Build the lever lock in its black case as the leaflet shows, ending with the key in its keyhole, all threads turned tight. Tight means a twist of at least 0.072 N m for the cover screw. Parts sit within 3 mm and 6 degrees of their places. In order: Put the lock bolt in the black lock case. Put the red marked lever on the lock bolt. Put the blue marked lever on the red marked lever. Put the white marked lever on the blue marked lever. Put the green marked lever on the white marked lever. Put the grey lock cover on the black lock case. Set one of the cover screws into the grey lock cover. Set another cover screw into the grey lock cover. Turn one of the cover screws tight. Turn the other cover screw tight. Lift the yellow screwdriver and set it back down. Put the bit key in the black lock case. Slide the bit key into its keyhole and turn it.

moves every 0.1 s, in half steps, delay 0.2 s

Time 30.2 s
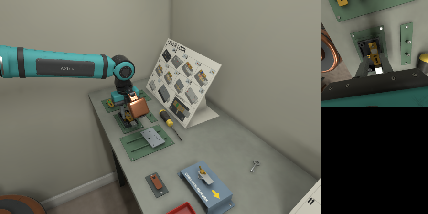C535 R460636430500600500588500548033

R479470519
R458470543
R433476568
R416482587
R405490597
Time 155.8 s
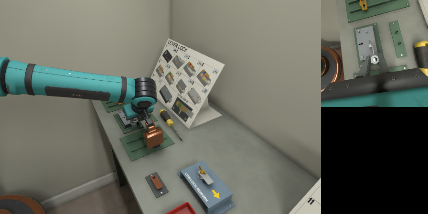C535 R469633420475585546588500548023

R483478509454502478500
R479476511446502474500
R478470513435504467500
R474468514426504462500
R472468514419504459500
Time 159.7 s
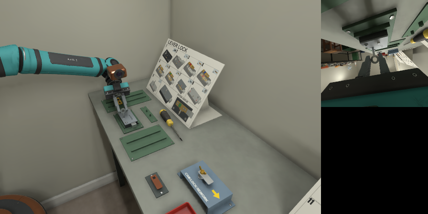C535 R455628427532552421593501538023

hold
hold
hold
R498498498500500500517
hold
hold
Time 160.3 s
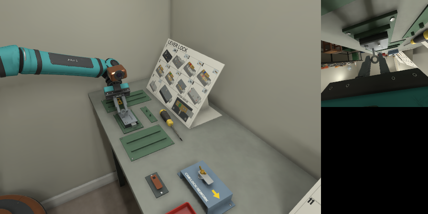C535 R455629427532552421593501538023

hold
hold
R498496500
hold
hold
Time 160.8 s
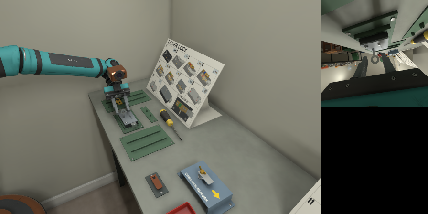C535 R455629427532552421593501538040

R490486516
R484474531502500500540
R483466535513500504500
R486462526526500510500
R488452518545500520500
R490438518563500527500
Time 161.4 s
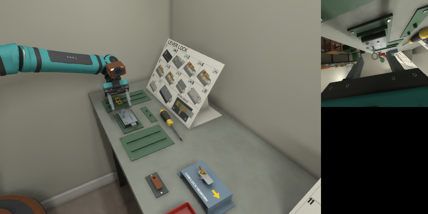C535 R454626432531555423593501538076

R489422520582500535500
R487410524593500539500
R488408526595500539500
R487414524588500536500
R491430522573500528500
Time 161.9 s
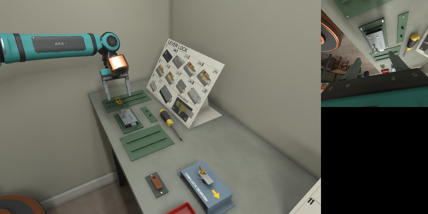C535 R452613435516589458593501538080

R492446515556500520500
R494466511534500513500
hold
hold
hold
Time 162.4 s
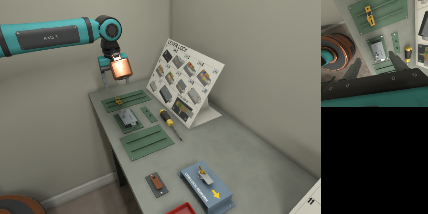C535 R451602439501600499592500538080

R498496498
hold
hold
hold
hold
hold
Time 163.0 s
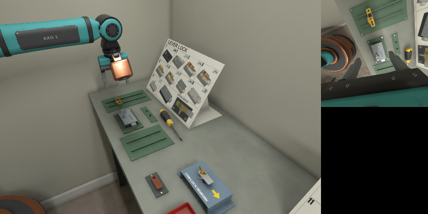C535 R451601439500600500592500538080

hold
hold
hold
hold
hold
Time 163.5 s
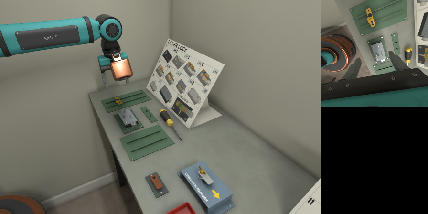C535 R451601439500600500592500538080

done
